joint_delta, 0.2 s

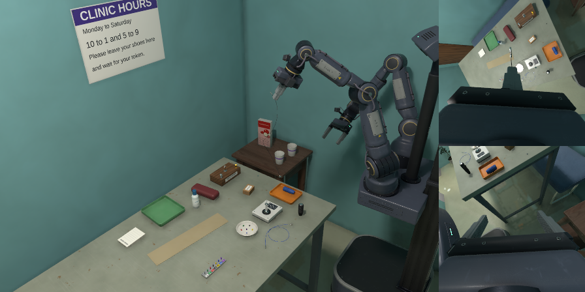R joints -10 27 -15 123 67 38 57, 418 -65 954, 22 72 -65, 89 -42 -16, 110. L joints -37 26 -92 35 22 98 103, 468 434 1380, 42 24 -87, -54 -71 -46, 0. Torso joints 519. Base. Camera -311 1665 1994, 58 -64 -50, -76 -64 -7

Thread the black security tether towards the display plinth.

L501500500500500500500500 B507493502
